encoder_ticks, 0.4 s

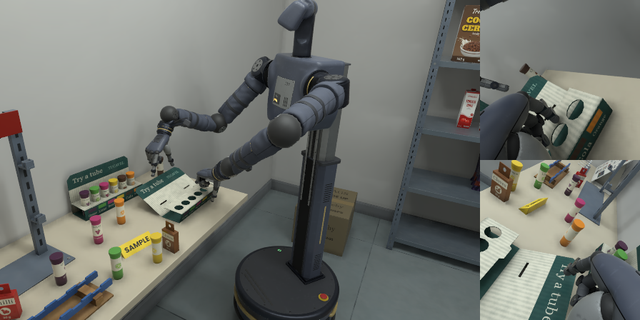R joints 32 21 -26 92 45 -76 -5, 581 -121 920, -8 11 -99, 82 58 0, 72, tips 15 -13 123, 15 106 123, 7 43 74, -10 40 66, -21 39 60. L joints 81 29 -128 102 -24 -6 89, 437 -8 845, 16 -23 -96, -12 96 -25, 53, tips 15 -1 124, 15 -93 126, 6 -44 74, -10 -41 66, -21 -39 60. Torso joints 765. Base. Camera 888 1129 1502, -43 -82 -39, -89 45 4
2414,2291,1756,3091,2561,1188,1989,72,15,-13,123,15,106,123,7,43,74,-10,40,66,-21,39,60,2969,2384,594,3210,1772,1983,3060,53,15,-1,124,15,-93,126,6,-44,74,-10,-41,66,-21,-39,60,765,0,0,2048

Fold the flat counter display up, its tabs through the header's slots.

2414,2291,1755,3090,2561,1188,1988,71,14,-12,123,15,106,123,7,43,74,-10,41,66,-21,39,60,2970,2382,592,3209,1773,1982,3060,52,15,-1,124,16,-92,125,6,-43,75,-10,-41,65,-21,-39,59,765,0,0,2048
